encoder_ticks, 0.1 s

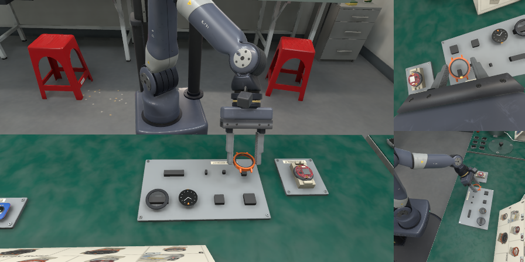R joints -30 15 96 -33 45 -123, 510 162 74, 59 -10 -80, -15 -99 1, 54. Torso joints 284. Camera 861 -35 513, -71 16 -68, 19 98 4
1707,2216,3135,1677,2558,647,54,284

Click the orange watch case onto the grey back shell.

1643,2278,3058,1662,2601,703,42,284
